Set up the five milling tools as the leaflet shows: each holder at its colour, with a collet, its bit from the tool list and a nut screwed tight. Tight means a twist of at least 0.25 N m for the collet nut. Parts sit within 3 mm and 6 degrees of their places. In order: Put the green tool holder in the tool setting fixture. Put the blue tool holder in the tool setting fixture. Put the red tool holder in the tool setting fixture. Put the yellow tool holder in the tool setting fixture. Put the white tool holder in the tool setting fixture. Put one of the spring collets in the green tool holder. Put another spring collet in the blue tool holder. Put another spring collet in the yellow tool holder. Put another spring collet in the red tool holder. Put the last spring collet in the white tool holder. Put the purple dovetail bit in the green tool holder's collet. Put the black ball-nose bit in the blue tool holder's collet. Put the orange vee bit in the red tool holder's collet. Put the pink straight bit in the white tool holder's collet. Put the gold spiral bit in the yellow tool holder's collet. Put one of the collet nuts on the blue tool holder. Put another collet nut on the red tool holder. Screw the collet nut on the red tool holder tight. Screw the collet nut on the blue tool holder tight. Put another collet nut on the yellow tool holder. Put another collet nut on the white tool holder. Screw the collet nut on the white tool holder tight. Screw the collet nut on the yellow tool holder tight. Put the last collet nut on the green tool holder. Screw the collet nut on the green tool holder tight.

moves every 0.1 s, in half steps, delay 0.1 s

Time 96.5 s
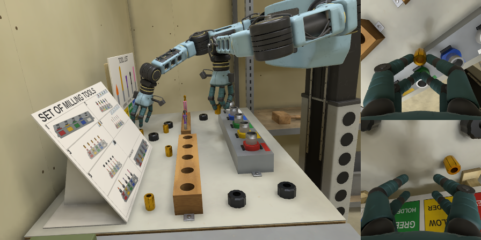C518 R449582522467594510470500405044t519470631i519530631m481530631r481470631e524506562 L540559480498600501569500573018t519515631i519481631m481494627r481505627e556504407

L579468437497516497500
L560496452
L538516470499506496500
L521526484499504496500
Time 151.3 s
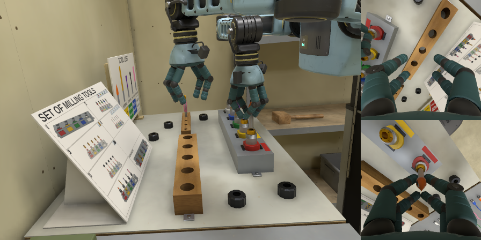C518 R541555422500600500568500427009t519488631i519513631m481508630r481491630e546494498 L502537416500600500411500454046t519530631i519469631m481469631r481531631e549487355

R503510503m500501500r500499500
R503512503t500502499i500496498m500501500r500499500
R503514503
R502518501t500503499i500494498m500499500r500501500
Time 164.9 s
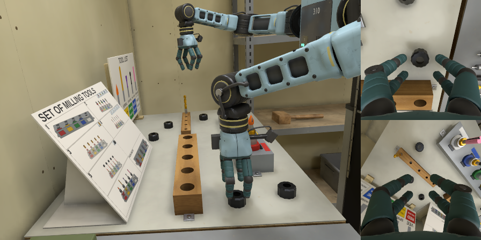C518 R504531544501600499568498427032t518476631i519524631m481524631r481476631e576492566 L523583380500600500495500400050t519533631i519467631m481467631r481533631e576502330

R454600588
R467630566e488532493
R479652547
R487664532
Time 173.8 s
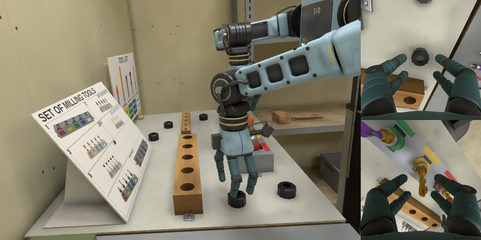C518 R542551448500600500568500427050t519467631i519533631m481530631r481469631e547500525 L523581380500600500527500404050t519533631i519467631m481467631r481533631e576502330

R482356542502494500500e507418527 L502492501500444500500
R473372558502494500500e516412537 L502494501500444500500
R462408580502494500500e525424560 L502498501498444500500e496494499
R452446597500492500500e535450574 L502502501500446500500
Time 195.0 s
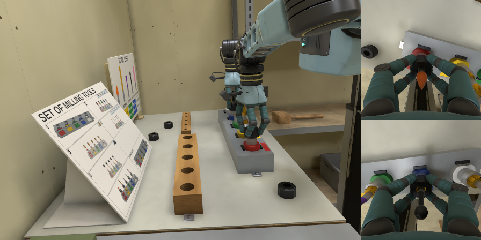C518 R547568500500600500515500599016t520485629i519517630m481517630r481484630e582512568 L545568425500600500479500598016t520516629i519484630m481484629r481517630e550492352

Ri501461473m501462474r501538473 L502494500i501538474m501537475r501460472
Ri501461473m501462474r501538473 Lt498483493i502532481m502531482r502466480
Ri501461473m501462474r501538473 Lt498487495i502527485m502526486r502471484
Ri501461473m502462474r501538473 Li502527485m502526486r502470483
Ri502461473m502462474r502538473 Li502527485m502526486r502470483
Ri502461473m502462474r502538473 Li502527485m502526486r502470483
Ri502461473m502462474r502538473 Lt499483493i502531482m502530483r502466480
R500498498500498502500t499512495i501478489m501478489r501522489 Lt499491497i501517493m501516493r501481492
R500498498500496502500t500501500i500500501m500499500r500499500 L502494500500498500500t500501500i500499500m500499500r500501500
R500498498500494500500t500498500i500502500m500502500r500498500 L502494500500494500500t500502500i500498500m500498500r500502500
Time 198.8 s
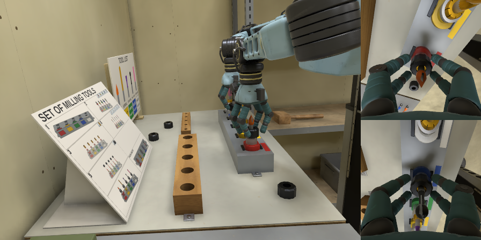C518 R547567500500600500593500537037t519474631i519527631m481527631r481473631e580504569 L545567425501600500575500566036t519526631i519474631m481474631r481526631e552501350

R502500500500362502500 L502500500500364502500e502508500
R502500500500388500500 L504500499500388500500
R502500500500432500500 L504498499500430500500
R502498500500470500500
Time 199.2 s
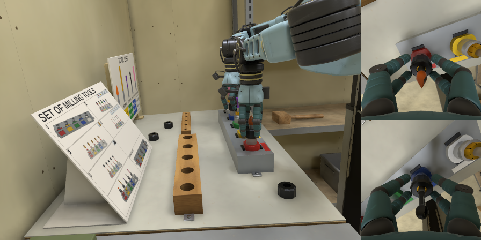C518 R547567500500600500558500581037t519474631i519527631m481527631r481473631e580504569 L545567425501600500527500596036t519526631i519474631m481474631r481526631e553503350

L502498500
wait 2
L502500500
hold
L502502500
L502502500
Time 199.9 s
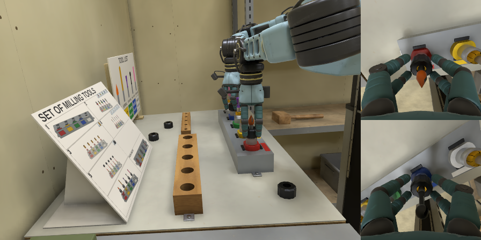C518 R547567500500600500555500584037t519474631i519527631m481527631r481473631e580504569 L545567425500600500524500597036t519526631i519474631m481474631r481526631e553503350

L502502500
hold
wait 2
R502500500500502500500t500506500i500490500m500494500r500510500 Lt500491501i500505500m500505500r500491501
R502500500500504500500 L502500500500504500500
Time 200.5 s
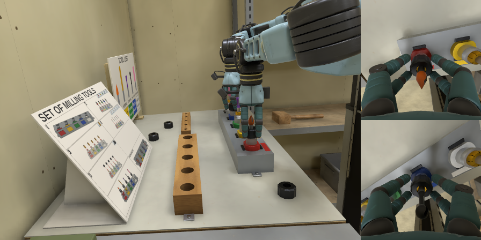C518 R547567500500600500555500583030t519477631i519523631m481524631r481477631e580504569 L545568425500600500524500597030t519522631i519476631m481476631r481522631e553503350

R502500500500508500500t500506500i500495500m500494500r500505500 L502500500500508500500t500495500i500505500m500505500r500496500
R502498500500516500500t500505500i500501500m500494500r500504500 L502500500500516500500t500500499i500505500m500505500
R501498498500552500500t500504499i500494498m500494498r500506498e498496500 L501500498500552500500i500505500m500505500
R501498498500594500500t500514494i500477490m500478490r500523490 L501500498500594500500t500494499i500507498m500507498r500491498
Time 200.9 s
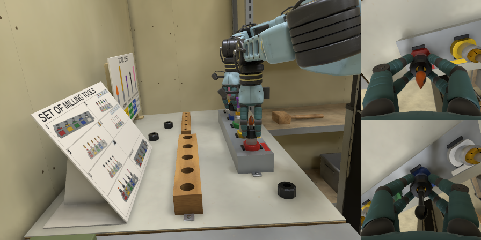C518 R547567500500600500570500572022t519482631i519520631m481520631r481482631e580504569 L545568425500600500542500591024t519520631i519480631m481481631r481521631e552503350

R502500500500624500500t500523488i500463480m500465480r500534480 L501498498500624500500t500483494i500521491m500520491r500475490
R502498500500634500500i500463479m500465480r500534480 L502498500500634500500t500473487i500535479m500534480r500462478e497488503
R502498500500638500500 L501498498500636500500t499471484i500540473m500539475r500458472
R501498498500638500500i500464478m500466480r500534479 L501498498500638500500t499475487i500537476m500535478r500462475
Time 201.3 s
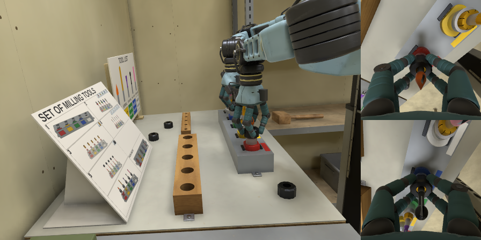C518 R547568500500600500599500511017t520485629i519518630m481517630r481484630e580504569 L545568425500600499590500544016t520515629i519483630m481484630r481517630e552501350

R501498498500638500500t499520490 L501496498500638500500t498478489i500535479m500534480r500464478e497484503
R501498498500638500500m500466480r500535479 L501496498500638500500m500533480
R501496498500638500500e497502497 L502496500502638500500t498479490i500534480m500532481r500465479
R501496498500638500500 L502496500502638500500m500532482r500466480
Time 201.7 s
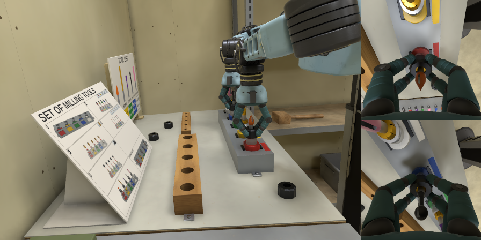C518 R547568500500600500568500427017t520485629i519517630m481517630r481484630e581506569 L545568425500600500589500454016t520515629i519483630m481483630r481517630e552499350

R501496498500638500500 L502496500500638500500t498480490i500533481m500531482e497486503
R501498498500638500500 L501496498500638500500
R501498498500638500500 L502496500500638500500t498480491r500467481
R501498498500638500500 L502496500500638500500e497484503
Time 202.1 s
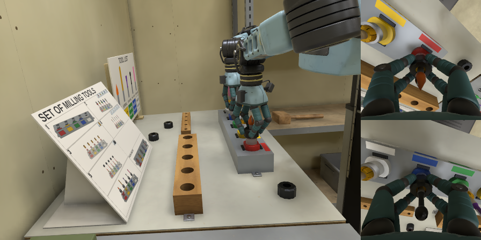C518 R547568500500600500503500400017t520485629i519517630m481517630r481484630e581507568 L545568425500600500536500407016t520515629i519483630m481483630r481517630e551498351

R501498498500638500500 L503496497500638500500
R501498498500638500500e500502502 L503496497500638500500
R501498498498638500500 L501496498500638500500t498481491i501532482m501530483r501467481
R501498498498638500500 L502496500500638500500
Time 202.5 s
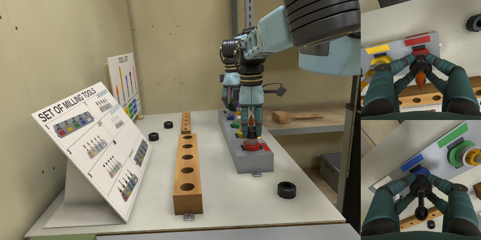C518 R547568500500600500421500438017t520485629i519517630m481517630r481484630e581508568 L545568425500600500447500415016t520515629i519483630m481483630r481517630e551495351

R501498498498638500500 L502496500498638500500i501531483m501530484r501468482
R500498498500638500500 L502496500498638500500e496488507
R500498498500638500500t498520490i501464479m501467481r501534479 L503496497500638500500
R500498498500638500500 L503496497500638500500
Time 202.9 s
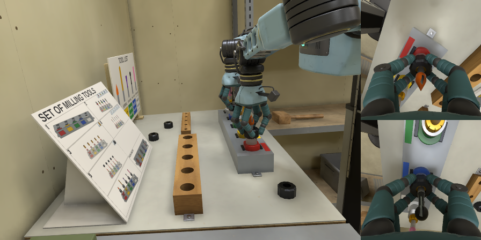C518 R547568500500600500400500505016t520485629i519517630m481517630r481484630e582509568 L545568425500600500404500472017t520515629i519483630m481483630r481517630e551494351

R500498498500638502500e500504498 L501496498500638500500e501486504
R501498498500638502500 L501496498500638500500
R501498498500638502500i501464478m501467480r501535478 L501496498500638500500
R500498498499638502500 L501496498500638500500t498482492i501531483m501529484r501468482
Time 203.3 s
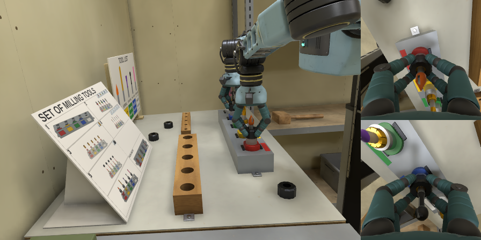C518 R548568500500600500436500577017t520484629i519517630m481517630r481484630e582511568 L545568425501600500414500551016t520515629i519483630m481483630r481517630e551492352

R500496498500640502500 L501496498500638500500e498490507
R500496498500632502500i501464478m501466480r501535478 L501496498500630500500
R500496498500592502500 L501496498500592502500
R500496498500548502500 L501496498500548502500i501531483m501529484r501468482
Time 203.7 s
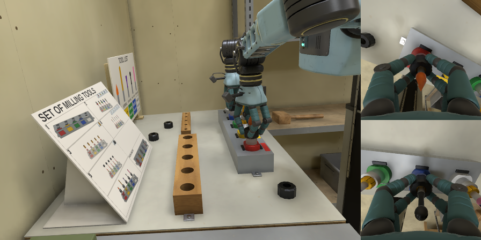C518 R547568500500600500510500600017t520484629i519517630m481517630r481484630e582512568 L545568425501600500475500597017t520515630i519483630m481483630r481517630e550491352

Ri501464478m501466480r501535478 Li501531483m501529484r501468482
Ri501464478m501466480r501535478 Li501531483m501529484r501468482
Ri501464478m501466480r501535478 Li501531483m501529484r501468482
Ri501464478m501466480r501535478 Li501531483m501529484r501468482
Rt499511496i501480491m501482492r501519491 Lt499491497i501517493m501516494r501483493
R500496498500496500500t500499500i500499500m500499500r500499500 L501496498500498500500t501500500i500499500m500501500r500501500
R500496498500494500500t500498500i500502500m500502500r500498500 L501496498500496500500t500502500i500498500m500498500r500502500
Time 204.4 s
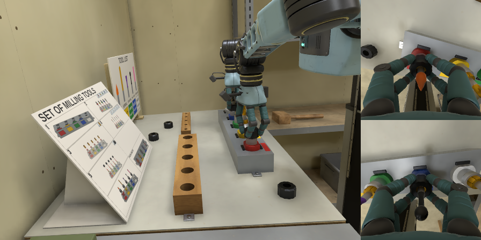C518 R547568500500600500514500599018t520484630i519518630m481517630r481484630e582513568 L545568425500600500479500598018t520516630i519482630m481483630r481517631e550491352

R500498498500490500500t500496500i500504500m500504500r500496500 L501498498500492500500t500504500i500496500m500496500r500503500
R500498498500464502500t499493500i500506500m500506500r500493500e499490504 L502498500500466500500t499507500i500493500m500493500r500506500
R502498500499420502500t499492501i500507500m500507500r500492500 L502500500500424500500t499509500i500493500m500492500r500507500
R502498500500382500500i500505500m500506500 L502500500500386500500t498507501r500506500e500502500
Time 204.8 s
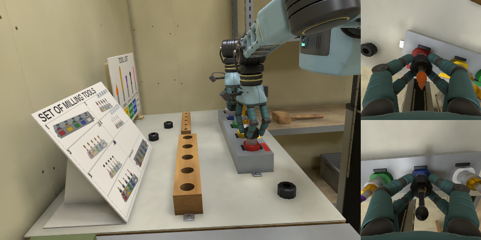C518 R547568500499600500493500600032t519476630i519524631m481525631r481476631e582511568 L545568425500600500460500592032t520524630i519475631m481476631r481524631e550491352

R502500500500362500500i500502500r500497500 L502500500500366500500t499503501i500498500m500497500r500503500
R502500500500356500500m500501500 L504498499500360500500
R502500500500356500500m500499500 L502498500500358500500
R502498500500354500500e496488501 L502500500500358500500e500508500
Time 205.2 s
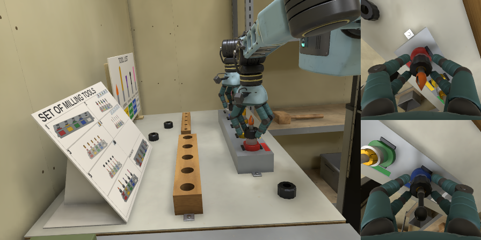C518 R547568500500600500429500570037t519474631i519527631m481528631r481473631e582511568 L545568425500600500410500544038t519527631i519473631m481473631r481527631e551493351

R502498500500354500500 L502500500500358500500
R502498500500354500500 L502500500500360500500
R502498500500354500500 L502498500500360500500
R502498500500354500500 L502498500500360500500e500508500
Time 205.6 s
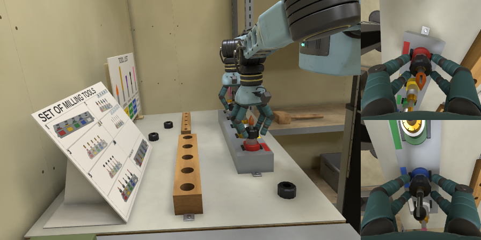C518 R547568500500600500400500490037t519474631i519527631m481527631r481473631e582509568 L545568425500600500408500462037t519527631i519473631m481473631r481527631e551494351

R502500500500354500500 L502498500500358500500
R502500500500356500500 L502500500500358500500
R502500500500356500500e494486500 L502500500500358500500e504508499
R502498500500354500500 L502500500500358500500
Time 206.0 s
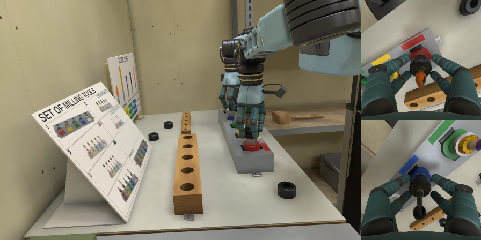C518 R547568500500600499443499418037t519474631i519527631m481527631r481473631e581508569 L545568425500600500468500405037t519527631i519473631m481473631r481527631e551496351

R502498500500354502500 L502500500500358500500
R502498500500354502500 L502500500500358500500
R502498500500354502500 L502498500500360500500e501508498
R502500500502354500500 L502498500500360500500
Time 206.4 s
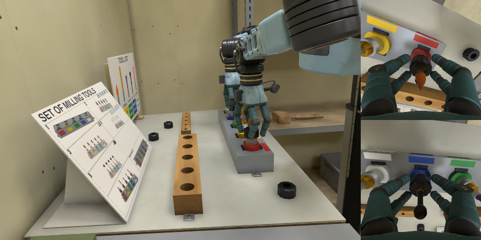C518 R547568500500600499537499407037t519474631i519527631m481527631r481473631e581506569 L545568425500600499559499419037t519527631i519473631m481473631r481527631e551498351

R502500500502354500500 L502498500500360502500
R502498500502380500500 L501500498500384502500
R502498500500428500500 L501500498500428502500
hold
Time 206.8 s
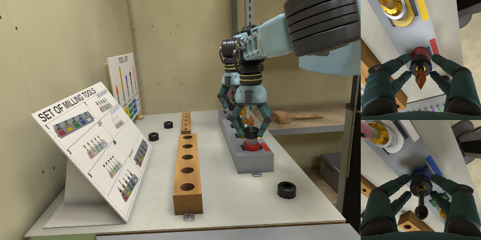C518 R547568500500600500588500452037t519474631i519527631m481527631r481473631e580506568 L545568425500600499596500472037t519527631i519473631m481473631r481527631e552500350

hold
R502500500500498502500
hold
hold
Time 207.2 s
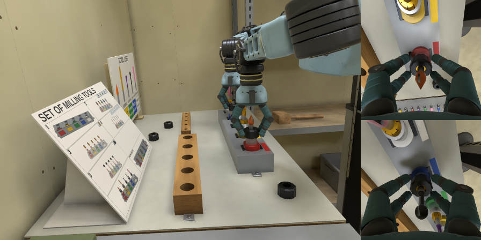C518 R547568500500600500591500458037t519474631i519527631m481527631r481473631e580506569 L545568425500600499598500479037t519527631i519473631m481473631r481527631e552500350

R502498500500502500500t500505500i500494500m500495500r500505500 L502500500500502500500t500495500i500505500m500505500r500494500
R502498500500504500500t500502500i500496500m500496500r500503500 L502500500500504500500i500510500m500510500r500490500
R502498500500508500500t500512497i500481495m500481495r500519495 L502498500500508500500t500495500i500506500r500495500
R502500500500518500500t500504500i500495500m500496500r500504500 L502498500500516500500t500495500i500504500m500504500r500495500
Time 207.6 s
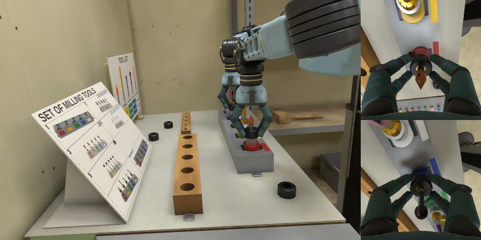C518 R547568500500600500590500457026t519478630i519521631m481521630r481479630e581506569 L545568425500600499597500477027t519522631i519479631m481480631r481520631e552500350

R502500500500556500500t500500501i500502501m500502501r500502501e498496499 L504498499500554500500t500495500i500499500m500503500r500496500e498490500
R500498500500598500500t499507498i500487496m500489497r500510497 L504500499500594500500t500489496i500517494m500516494r500483494
R500498498500630500500t499519492i500470485m500471486r500528487 L502500500500624500500t500479490i500534483m500532483r500468483
R501498498500642500500t500528485i500457472m500459473r500540474 L502500500500636500500t499474485i500542473m500540473r500461474e497484503
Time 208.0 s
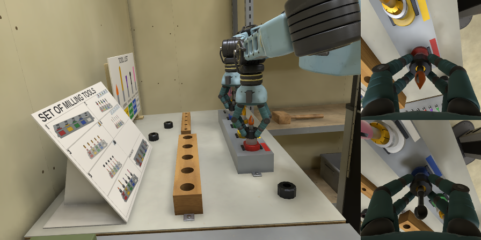C518 R547568500500600500560500420021t519482630i519518630m481517630r481483630e580506568 L545568425500600499577500437020t519517630i519481631m481483630r481516630e551499351

R501498498500646500500i500459473m500461474 L502498500500640498500t499478488i500539476m500537476r500464477
R502498500500646500500m500463475 L502498500500640498500t499479489m500536477
R502496500500646500500m500464476 L504496499500640498500t499478489i500539475m500537476r500463476
R502496500500646500500t498524488e500502498 L504496499500640500500i500540474m500538475r500462475
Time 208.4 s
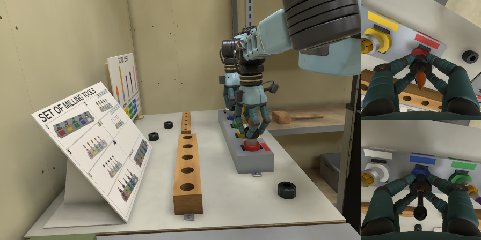C518 R547568500500600500488500401018t520483629i519517630m481515629r481484630e581508568 L545568425500600500515500401017t520516629i519482630m481484630r481516630e551497351

R502496500500646500500 L504496499500640500500
R503496497500646500500 L504496499500640500500i500539475e497488503
R503496497500646500500 L503496497500640500500t498478489i500538475m500536476
R503496497500646502500 L503496497500640500500e499482502
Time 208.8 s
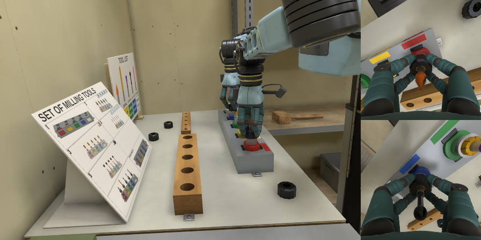C518 R547568500500600500416500445018t520483629i519517630m481515629r481484630e581508568 L545568425500600500437500422017t520515629i519483630m481485630r481516630e551495351

R501496498500646502500 L503496497500640500500t498479489i500538476m500536477r500463476
R501496498499638502500 L503496497500632500500
R501496498498598500500 L503496497500594500500
L501496498500552500500
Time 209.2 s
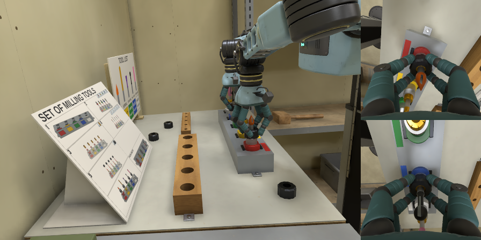C518 R547568500500600500403500526018t520483629i519517630m481515629r481484630e582510568 L545568426501600500400501491017t521515629i519482630m481487629r481516630e551494352

R501496496500518500500 Lt496479490m501531480r501464477
L499496494i500536478m500529480r500466478
Lt495481491i500535480m500528482r500467480
Lt495482491i500533481m500527483r500469481
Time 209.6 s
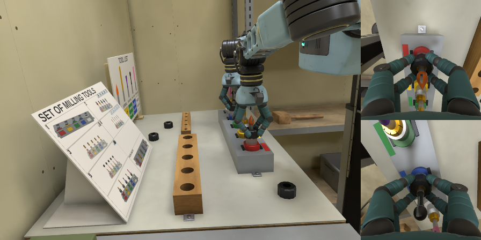C518 R547568500500600500407500538018t520482629i519517630m481515629r481485629e582510568 L545568426501600500400501504017t523515629i519482630m481489629r481515630e551493352

R501496496500518500500 Lt496484492i500531483m500524485r500471483
R501496496500548500500 Lt496485493i500530484m500523486r500472485
R501496496500558500500 Li500529485m500523487r500473485
R501496496500544502500 Lm500522487
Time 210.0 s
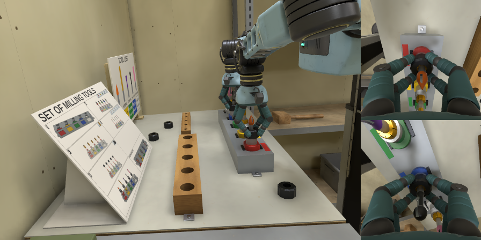C518 R547568500500600500416500554018t520482629i519517630m481515629r481485629e582511568 L545568426501600500400501504017t523515629i519482630m481488629r481515630e551493352

hold
Lt495486493r500474486
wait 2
R499496496498508500500t499513495i500478490m500479490r500521490 Lt497488495i500525488m500518490r500477489
Rt500499500i500499500m500501500r500501500e498490500 L499496494500506502500t496500499i500510496m500503497r500493496
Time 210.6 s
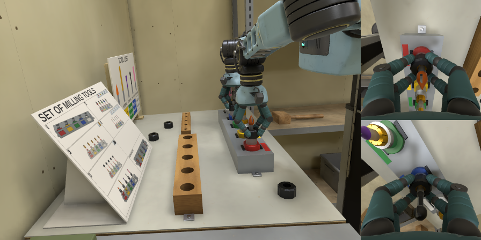C518 R547568500500600500420500560018t519482629i519517630m481515630r481485629e582511568 L545568426501600500400501504017t523515629i519482630m481488629r481515630e551493352

Rt500498500i500502500m500502500r500498500 Lt496513502i500492501m500485502r500511501
R499494496t500497500i500504500m500503500r500496500 Lt496518502i500485501m500479502r500518501
R501482498t500490501i500512500m500511500r500489500 L501488496500502500500t497517501i500485500m500478501r500519501
R501462498t499485501i500516500m500516500r500485500 L501476498500498500500t499509500m500486500r500514500
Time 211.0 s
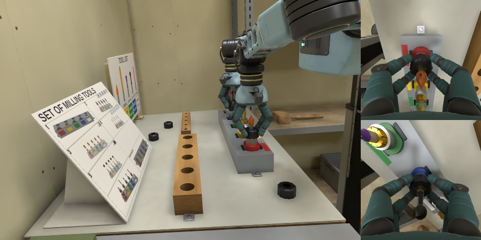C518 R547567500500600499422500562030t519477630i519522631m481521630r481477631e582509568 L545568425500600500400500506046t519532631i519470631m481471631r481529631e551493351

R500426502t499490501i500512500m500515500r500485500 L501452498500494500500t499502500i500496500m500495500r500505500
R496394507500504500500i500506500m500508500r500492500 L501432496498492500500t500499500
R486378520500508500500m500502500r500498500 L498418490498488500500i500501500m500501500r500499500e513462486
R473380532498510500500 L495418481498482499500m500501500e518460483
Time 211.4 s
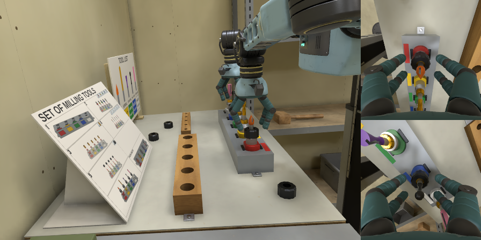C518 R546551501499600499423500564051t519467631i519533631m481534630r481465631e581504569 L545557424500600500400500502052t519534631i519466631m481465631r481535631e552489350

R456408548498512500500m500499500 L488436468498480499500
R441444562499512502500m500499500 L483458457498478499500
R423488579499514502500m500500501 L477490442496476499500
R410524591499516502500 L476516428496472499500
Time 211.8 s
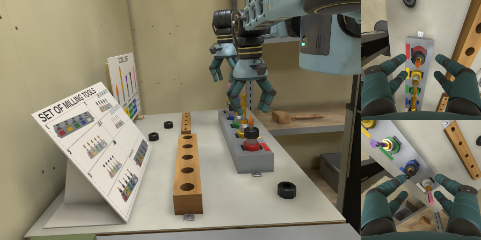C518 R536540511498600497428500570051t518467631i519533631m481534630r481466631e584500571 L542549418500600498401500489052t519534631i519466631m481466631r481534631e557485344

R395550591497520503500 L479540417494466500500
R383562585499520504500 L490554410493460498500
R374568571500522506500 L508562409493456498500
R368568556500520506500 L527566413493456498500
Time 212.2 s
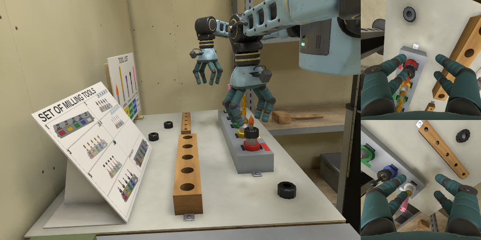C518 R520548524497600496436502577051t518467631i519533631m481534631r481466631e582503570 L539556405502600496405501470051t519534631i519466631m481466631r481534631e567490335

R363570537500520508500e428526450 L550566419493458498500
R361572523500520508500e415524435 L562564429493458498500
R365582513500518508500 L565568438493462498500
R377596511500516508500 L559572448496466499500
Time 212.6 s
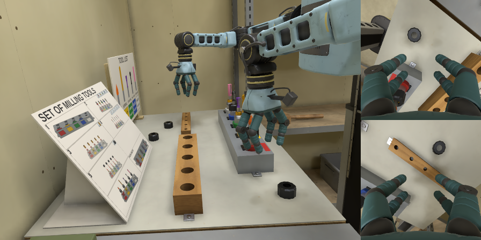C518 R496560531495600494446502584051t518467631i519533631m481534631r481466631e568508559 L547568391505600494415501447051t519534631i519466631m481466631r481534631e580496328

R407604507502514508500 L544572462496474499500
R437604504502512508500 L531566476498480499500
R466584503 L518550489498488499500
R484560502501504506500 L509534496
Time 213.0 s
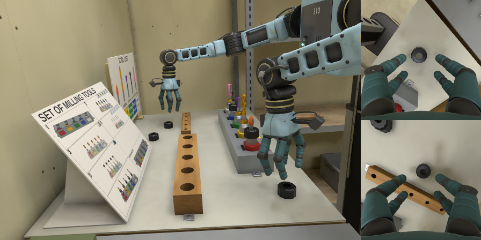C518 R479579532492600494453501588051t518467631i519533631m481534631r481466631e559514547 L554581385507599492425500434051t519534631i519466631m481466631r481534631e585499326

R496532501 L504518499500496500500
L504508499500498500500
hold
hold
